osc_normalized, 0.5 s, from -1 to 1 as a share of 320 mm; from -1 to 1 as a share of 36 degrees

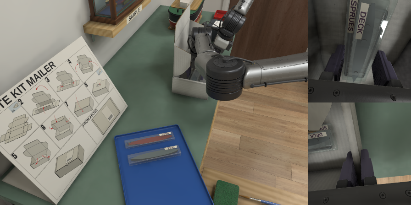R 506 86 858, 33 9 -94, 26 -96 1, 9. L 515 225 827, 0 0 -100, -97 -25 0, 49. Base. Camera 158 1059 1451, 42 -62 -66, -82 -57 0

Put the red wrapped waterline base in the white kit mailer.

[0.000, 0.000, 0.000, 0.000, 0.000, 0.000, 0.86, -0.003, 0.003, 0.167, 0.000, 0.000, 0.000, -0.05, 0.000, 0.000, 0.000]
